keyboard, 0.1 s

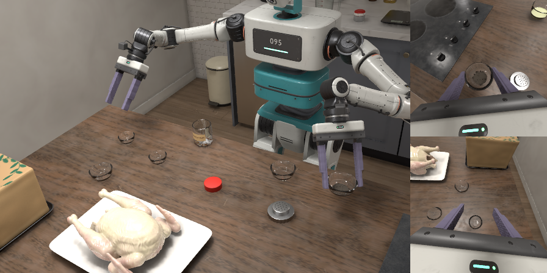R -392 719 1362, -45 74 -49, -73 0 68, 88. L 298 773 893, -1 81 -59, -100 -2 -1, 79. Base. Camera 892, -5 55 84, 100 10 0

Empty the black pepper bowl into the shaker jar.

L> a18 r8 w21 i2 e1 j1 x6
